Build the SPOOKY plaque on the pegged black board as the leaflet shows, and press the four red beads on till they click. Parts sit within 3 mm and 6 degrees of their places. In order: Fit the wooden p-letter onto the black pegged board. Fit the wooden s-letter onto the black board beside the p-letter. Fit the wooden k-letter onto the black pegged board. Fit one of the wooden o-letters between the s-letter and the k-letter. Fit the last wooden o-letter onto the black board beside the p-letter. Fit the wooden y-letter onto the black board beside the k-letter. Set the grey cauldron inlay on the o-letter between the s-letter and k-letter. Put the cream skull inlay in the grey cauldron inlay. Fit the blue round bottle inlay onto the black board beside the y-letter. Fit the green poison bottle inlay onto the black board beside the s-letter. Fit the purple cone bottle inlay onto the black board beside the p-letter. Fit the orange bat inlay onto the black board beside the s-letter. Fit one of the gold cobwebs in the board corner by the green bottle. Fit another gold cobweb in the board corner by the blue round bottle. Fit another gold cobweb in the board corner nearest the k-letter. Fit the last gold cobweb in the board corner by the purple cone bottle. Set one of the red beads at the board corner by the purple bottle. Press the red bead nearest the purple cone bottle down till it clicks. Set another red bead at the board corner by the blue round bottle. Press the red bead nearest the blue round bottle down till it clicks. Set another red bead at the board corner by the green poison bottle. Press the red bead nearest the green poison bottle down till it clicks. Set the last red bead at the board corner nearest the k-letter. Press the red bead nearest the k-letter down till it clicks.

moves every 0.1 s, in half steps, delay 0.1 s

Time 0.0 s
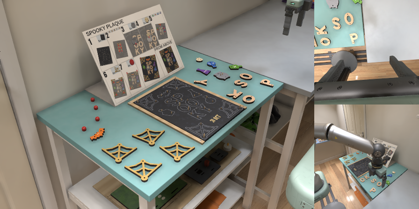C535 R631629563500600500567500574110e635544476

hold
R491498495501500502500
R478494488503500503500
R454488472505500507500
R429482458508500510500
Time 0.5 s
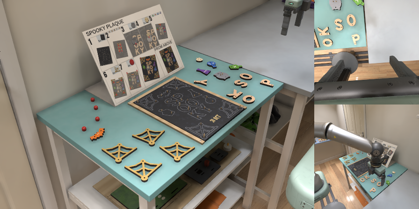C535 R627628561498600502567500574110e635543474

R414476449511500511500
R405474444512500512500
R403476443512500512500
R403476443510500513500
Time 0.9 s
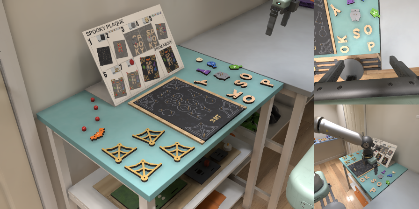C535 R608623549490599510568500574110e632537461

R404474445510500513500
R405474444512500512500
R405476442512498512500
R405476442512498512500
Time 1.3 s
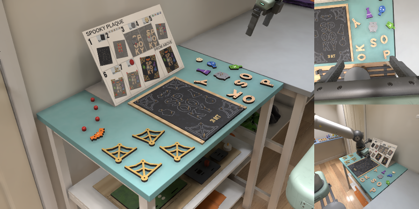C535 R586618536480596519568500574110e630533447

R404476445510500513500
R403476443510500513500
R406476446512500512500
R411476446512500512500
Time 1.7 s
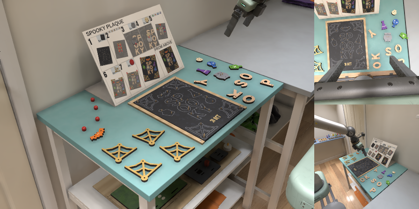C535 R565613523471592527567500574110e629531437

R428480456509500511500
R451488471506500508500
R472494485
R490498496
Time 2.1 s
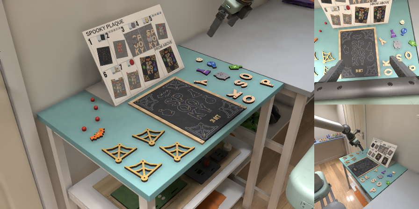C535 R551609515465588532568500574110e629530431

R499500498500498500500
hold
R500500500500500500460
R507508506499500498460
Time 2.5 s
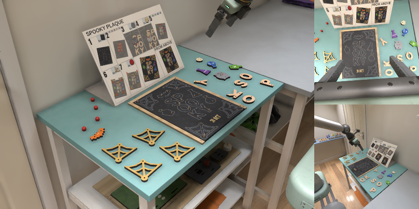C535 R550609514465588532567500574110e629530431

R518518512497498497460
R537538526495498493471
R555560538492496490500
R567574546489496489500
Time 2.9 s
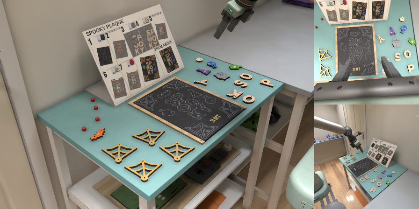C535 R556615519468590529566500575070e628531434

R573580550488496488500
R575582551490494487500
R575582551490494487500
R575580551490496487500e502522579
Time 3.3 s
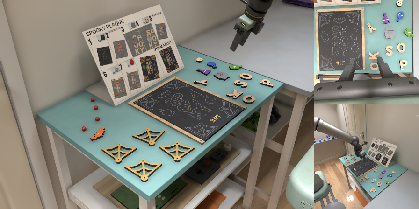C535 R572633530475595520563500578051e626533447

R575580551490496487500
R575582551490496487500
R573582550489496485500
R575580551489496485500
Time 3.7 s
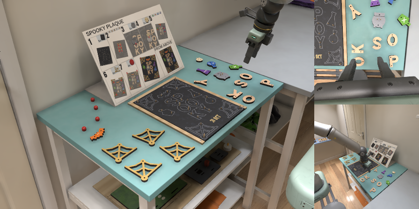C535 R589651541485598511560500580051e627539465

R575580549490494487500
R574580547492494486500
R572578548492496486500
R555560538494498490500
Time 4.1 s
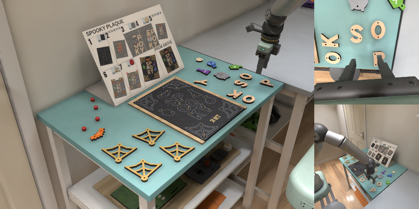C535 R606669552495600503557500582051e628550483

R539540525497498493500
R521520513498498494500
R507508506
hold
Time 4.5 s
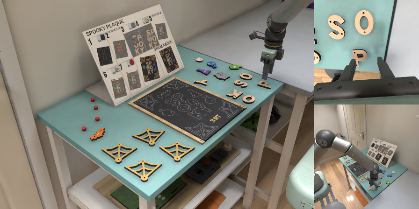C535 R613677557500600499556500583051e628557492

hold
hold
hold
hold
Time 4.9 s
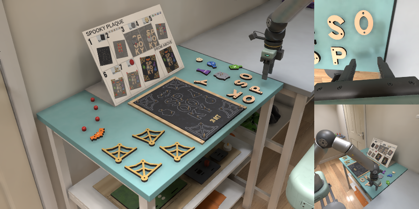C535 R613677557500600500556500583051e628558493

hold
R486490486500504500500
R468480470500510500500
R444484449502516499500
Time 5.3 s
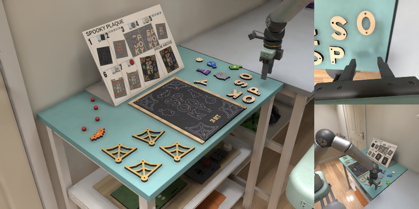C535 R611676555500600500558500582051e628557491

R429496434500522500500
R440510443500518500500
R463518463500512500500
R482514482
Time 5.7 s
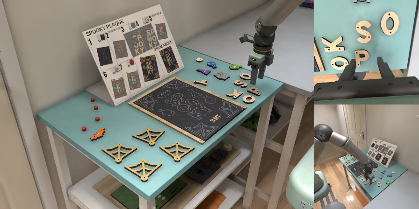C535 R598676543500600501568499573051e620552485

hold
hold
hold
R498512501
R498526501
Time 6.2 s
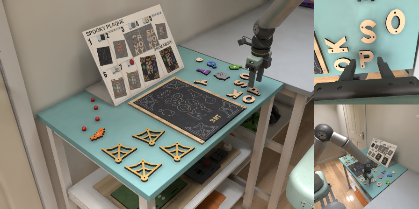C535 R597677542500600500569500572051e618552484

R501532502
R502532499
R500524500501502502500
R500514500
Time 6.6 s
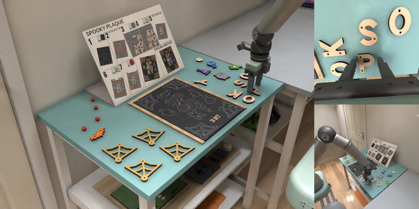C535 R596683542500600500569500572051e617555488

R500506500500500500500
hold
hold
R500500500500500500480
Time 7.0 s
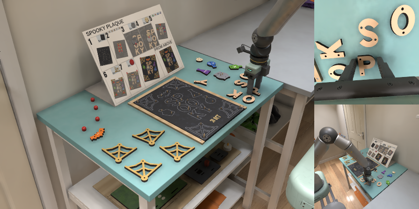C535 R596686542500600500570500572051e617556489

R500500500
hold
hold
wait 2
R500484500
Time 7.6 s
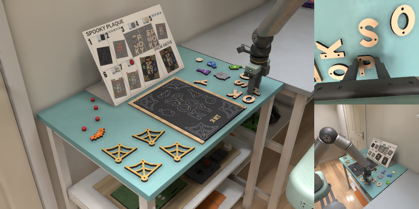C535 R596686542500600500570500572039e617556489

R498468501
R482456499
R461454495
R426462489
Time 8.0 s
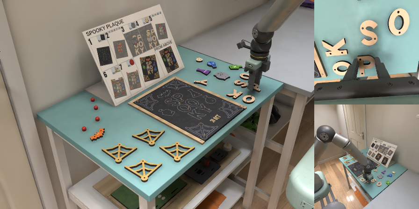C535 R595679542500600500570500572039e617553486

R396476485500498500500
R378490483
R376496482
R374500483
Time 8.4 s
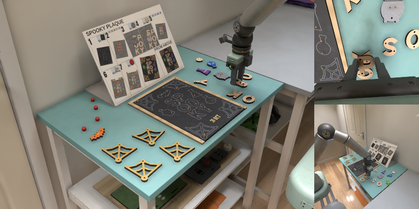C535 R574673539500600500569500572039e608553482

R373500481501498502500
R375502480
R376502482
R378508483
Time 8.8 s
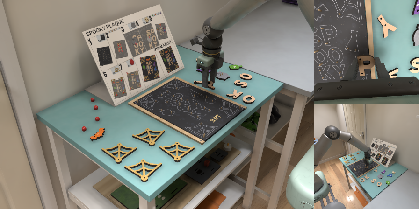C535 R546673534500600500568500573039e594559481

R387516484500498500500
R416530490
R448538494
R477524497
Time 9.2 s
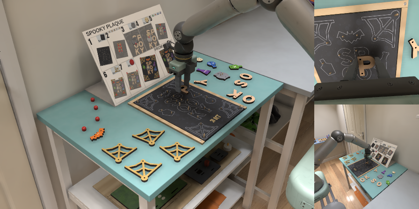C535 R522677531500600500568500573039e580570481

hold
hold
hold
R501504502
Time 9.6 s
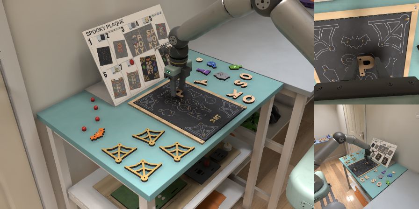C535 R519680531500600500568500574039e578573481

R503506501
R503510501
R500512500
R500512500
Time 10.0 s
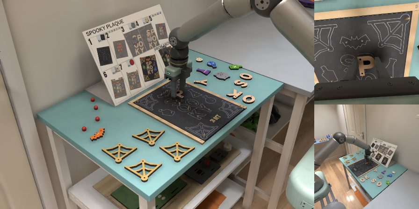C535 R519681531500600500568500574039e577574482

R500508500
R500504500
hold
hold
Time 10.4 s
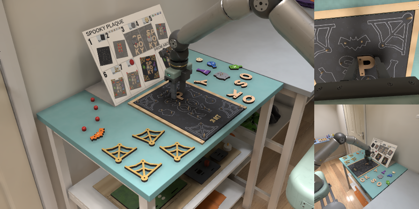C535 R519683531500600500568500574039e577575482

R500502500500500500511
hold
hold
hold
R500490500
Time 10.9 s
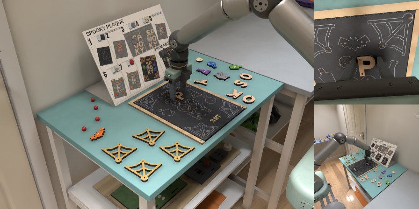C535 R519684531500600500568500574050e577575482

R500476500
R508466503500496500500
R523464508500490500500
R551468518500478500500
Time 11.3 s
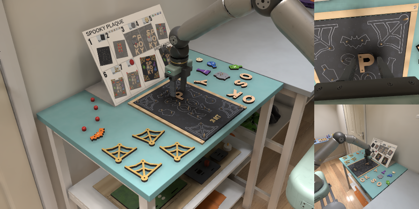C535 R520679531500600500567500574050e578572481

R579476528500464500500
R599486535500456500516
R607494538500452500500
R609500539500450500500
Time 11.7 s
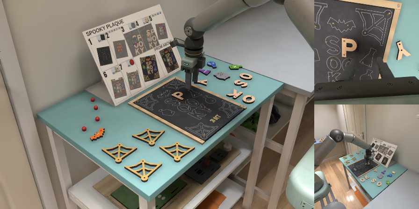C535 R536674537500600500546500589055e590565484

R609502539500450500500
R609500539499450498500
R609500539499450498500
R607502538500452500500
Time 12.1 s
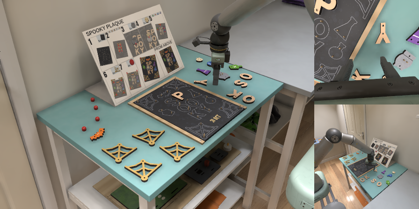C535 R560674545500600500509500600066e606560489

R603504535500452500500
R586512529500460500500e560506520
R559520521500474500500e543512519
R533518512499486498500
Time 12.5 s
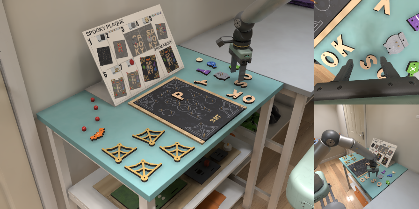C535 R582675553499600500474500597066e621560494

R510508504499494498500
hold
hold
R500514500
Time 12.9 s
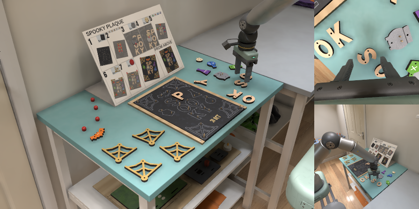C535 R586677555500600500468500595066e623561495

R500526500
R500532500
R500532500
R500524500
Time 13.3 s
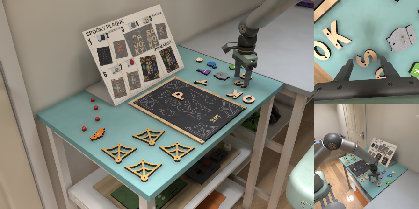C535 R587682555500600500468501595066e623564497

R500514500
hold
hold
R500500500501500502480
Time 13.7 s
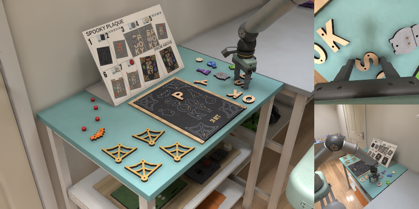C535 R587686555500600500468500595066e622566499

hold
hold
hold
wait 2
R500484500
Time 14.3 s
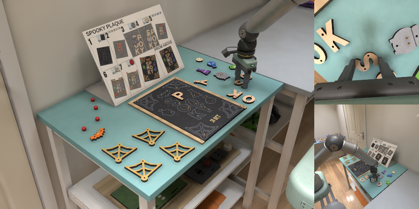C535 R586686555499600500468500595054e622566499

R497468499
R484456494500498500500
R468454485
R441462472500496500500
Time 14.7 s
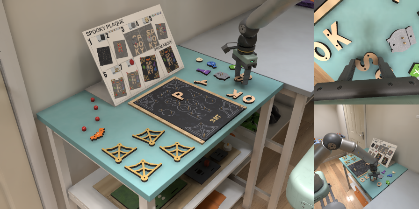C535 R585680554499600500468500595053e623562496

R417476461
R404488455499496498500
R400496453500494500500
R400500453500494500500
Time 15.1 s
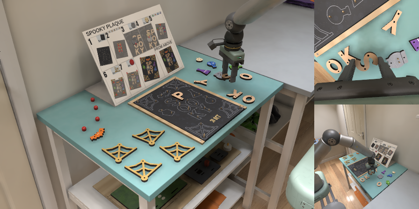C535 R568674546500600500465500594054e614560492

R398500453500494500500
R398500453501494502500
R400500453501494502500
R398500453500494500500
